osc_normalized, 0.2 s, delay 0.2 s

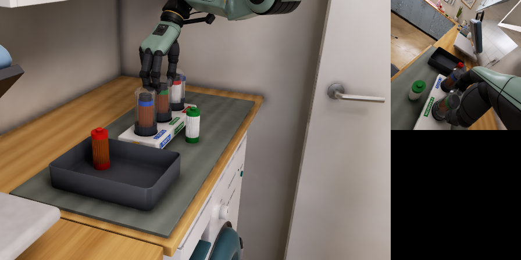R 704 -36 151, 0 1 -100, -17 99 1, 52, tips 20 21 149, 32 91 150, 9 92 150, -14 51 68. Camera -35 692 474, 59 -70 -41, -75 -66 4

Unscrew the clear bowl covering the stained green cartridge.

[0.002, 0.002, 0.003, -0.002, 0.003, -0.297, -0.01, 0.000, -0.028, 0.001, 0.002, 0.030, 0.001, 0.000, 0.021, 0.000, 0.000, 0.000, 0.000]
